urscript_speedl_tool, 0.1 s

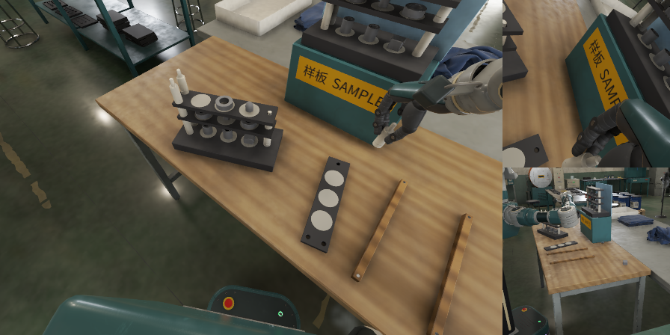R 270 322 298, 1 100 -2, -18 2 98, 12, tips 15 31 124, 24 56 125, 6 60 125, -10 43 56, -22 42 51. Base. Camera 504, 0 83 55, 100 0 0

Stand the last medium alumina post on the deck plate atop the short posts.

speedl(in_tool([0.190, 0.132, -0.053, -0.01, 0.00, -0.19]), a=5)
rq_move(255)
set_thumb([0.000, 0.000, 0.000])
set_index([0.000, 0.000, 0.000])
set_middle([0.000, 0.000, 0.000])
set_ring([0.000, 0.000, 0.000])
set_little([0.000, 0.000, 0.000])
set_base([0.000, 0.000, 0.00])
